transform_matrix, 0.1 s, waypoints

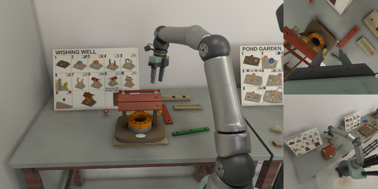R 463 -352 1138, 1 20 -98, -23 -95 -20, 55. Camera 71 585 1611, 40 -78 -48, -89 -45 -1
matrix: 0.972 -0.235 0.014 0.463 -0.233 -0.952 0.199 -0.352 -0.033 -0.197 -0.980 1.138; gripper: 0.055

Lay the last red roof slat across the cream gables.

matrix: 0.934 -0.355 0.051 0.458 -0.359 -0.925 0.125 -0.365 0.003 -0.135 -0.991 1.118
